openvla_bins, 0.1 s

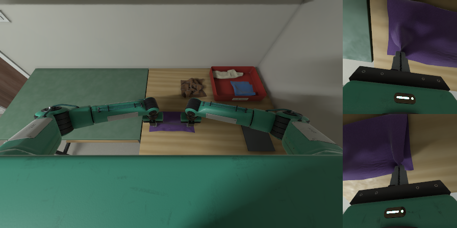R 109 69 843, 0 49 87, 100 1 0, 2. L -104 67 844, -1 50 87, 100 1 0, 2. Base. Head 0 60. Camera 815, 0 -50 -87

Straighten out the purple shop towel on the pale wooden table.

128 131 128 128 128 128 2 128 132 128 128 128 128 1 128 128 128 128 128
